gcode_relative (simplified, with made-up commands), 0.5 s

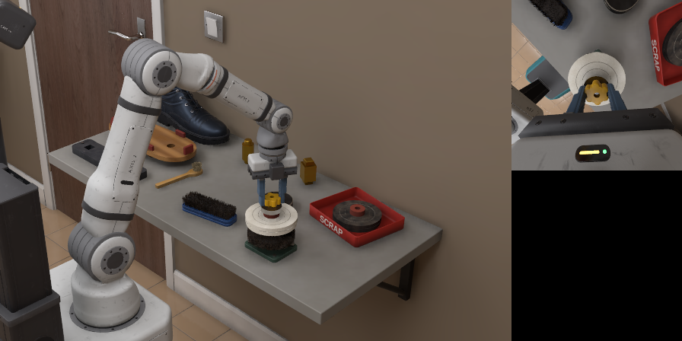R 519 -58 144, 0 0 -100, 87 -49 0, 40. Base. Camera -728 -1241 1169, 62 62 -48, 71 -71 1

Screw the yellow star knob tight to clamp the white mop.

G91 G1 X0.2 Y0.4 Z-0.2 A-0.4 B-0.1 C-53.3 S30.1
